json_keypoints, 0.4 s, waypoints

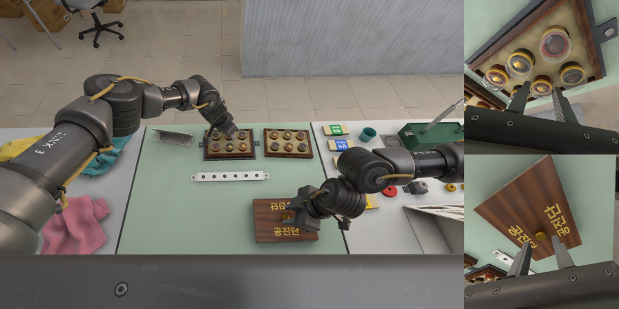R 303 -170 82, 9 33 -94, -97 26 0, 37. L 644 15 41, 25 -23 -94, 69 73 1, 40. Base. Head 0 58. Camera 119 0 722, 53 0 -85, 0 -100 0
{"right": {"points": [292.1, -209.9, 195.0, 330.9, -177.4, 82.4, 275.5, -162.5, 82.2]}, "left": {"points": [614.0, 42.3, 154.2, 665.0, 36.4, 41.6, 623.6, -7.4, 41.3]}, "base": [0.0, 0.0, 0.000], "head": [-0.001, 1.012]}

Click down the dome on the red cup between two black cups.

{"right": {"points": [291.8, -210.0, 195.0, 330.7, -177.4, 82.5, 275.3, -162.6, 82.3]}, "left": {"points": [618.8, 39.5, 178.2, 670.0, 33.6, 65.7, 628.7, -10.2, 65.3]}}
